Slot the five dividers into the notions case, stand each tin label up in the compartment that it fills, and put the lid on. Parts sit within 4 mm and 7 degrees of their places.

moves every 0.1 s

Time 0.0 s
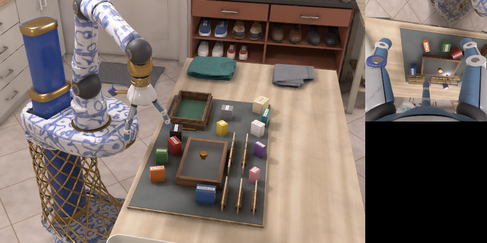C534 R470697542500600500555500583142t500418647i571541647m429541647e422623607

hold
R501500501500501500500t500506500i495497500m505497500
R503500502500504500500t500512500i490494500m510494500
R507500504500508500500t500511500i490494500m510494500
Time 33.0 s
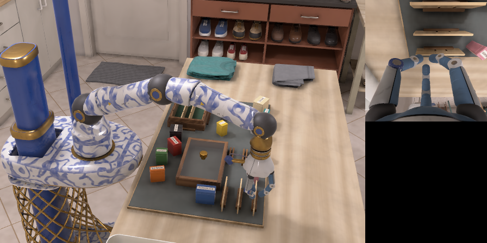C534 R559737506500600500565500576016t500484646i514508646m486508646e487667544

hold
hold
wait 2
R499503501
R497507501
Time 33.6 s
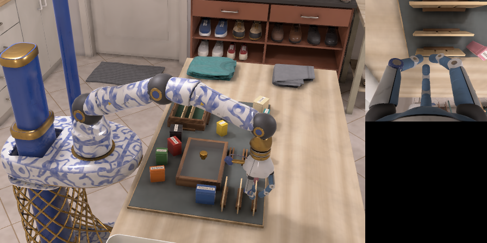C534 R558737506501600500565500576016t500484646i514508646m486508646e487667545

R498512500
R499515499
R500515500
R500512500t500502500i498499500m502499500
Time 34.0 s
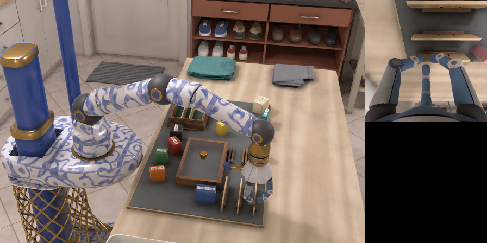C534 R558743506500600500565500576016t500484646i514508646m486508646e487667544

R500508500t500504500i496498500m504498500
R500504500t500504500
Rt500504500i496498500m504498500
Rt500504500i496498500m504498500
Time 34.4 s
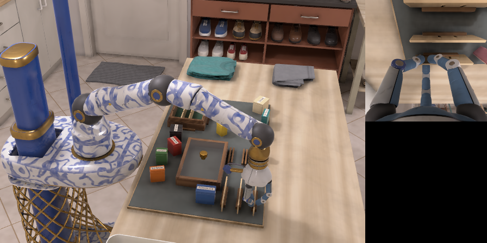C534 R558745506500600500565500576009t500488646i511506646m489506647e488668544

Rt500503500i496498500m500500499
Rt500499500i495498500m500500499
Ri495497500
Rt500505497i494497496m508495496
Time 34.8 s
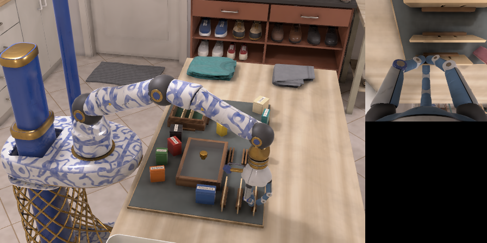C534 R558745506501600500565500576006t500489647i507503647m488507647e487668544

Rt500515493i485492488m518490489
Rt500521488i477487480m527485481
Rt500521487i475487479m527485479
hold
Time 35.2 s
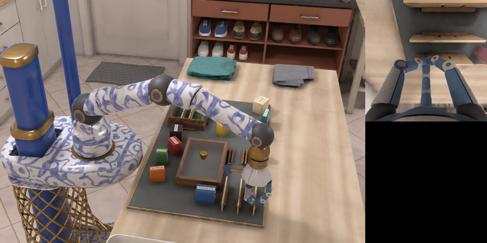C534 R558745506501600500565500576000t500493645i505503645m491505646e488668544

R500499500m526485480
R500493500
R500485500
R500471500
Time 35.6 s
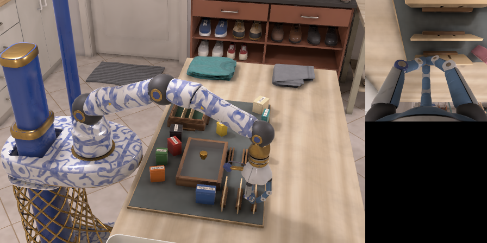C534 R558742506501600500565500576000t500494645i505503645m491506646e487667545

R499460502
R498459508500498500500
R496465517500494500500
R493478532500490500500
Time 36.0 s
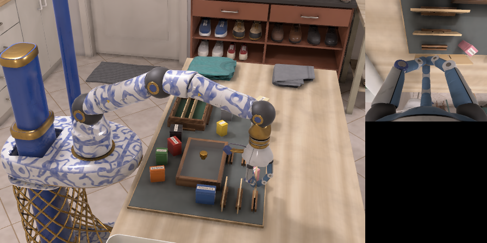C534 R557727510501600500562500579000t500494645i505503645m491506646e484661547

R490490545500487501500
R487496556500484501500
R485499563501481500500
R484499565501481500500
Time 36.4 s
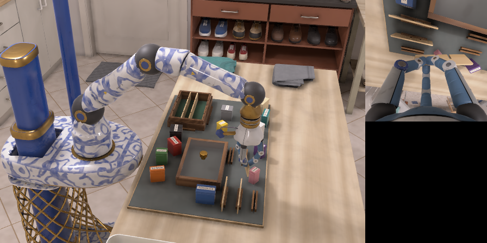C534 R552724532501600500543500590000t500494645i505503645m491506646e476646558

R484499566500481501500e481476529
R485499566500480501500e483481528
R485499566501480500500
R485499566501481500500
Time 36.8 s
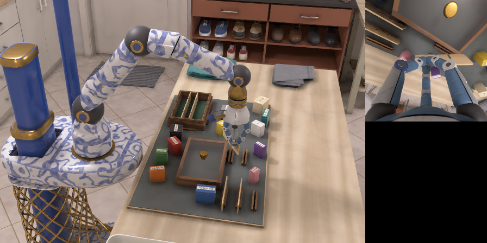C534 R545724560501600500515500599000t500494645i505503645m491506646e468637569

R485500565501481500500
R485500565501481501500
R485499565501481501500
R485499566501480500500
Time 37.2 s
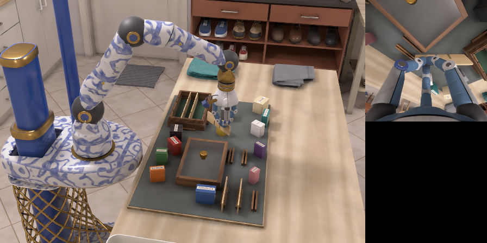C534 R538724587501600500487500599000t500494645i505503645m491506646e463633577

R485500565501480500500
R484500566501480500500
R484500566501481500500
R485500565501481500500
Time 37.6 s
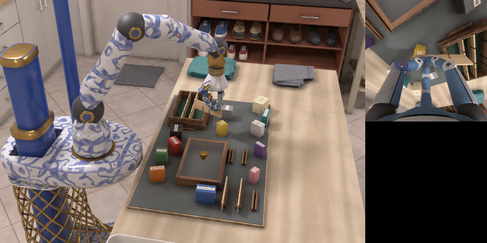C534 R531724615501600501459499591000t500494645i505503645m491506646e461633585

R485500565500481500500
R485500565501481500500
R484500565501481500500
R486501558501483500500
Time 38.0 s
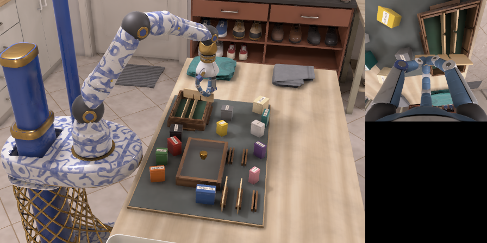C534 R525724642501600501435499576000t500494645i505503645m491506646e464636594

R489504548501486499500
R492511534501490499500
R495517521501493500500
R498517510
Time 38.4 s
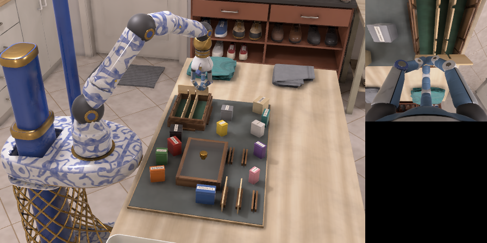C534 R521728658501600502424499565000t500494645i505503645m491506646e467641601

R499513503500499500500
R499507500
R500502499
hold
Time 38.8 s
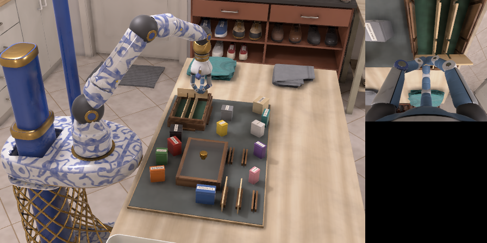C534 R521732659501600502423499564000t500494645i505503645m491506646e468642602

hold
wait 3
R500501500
R501503500501501501500
R502505500501501502500
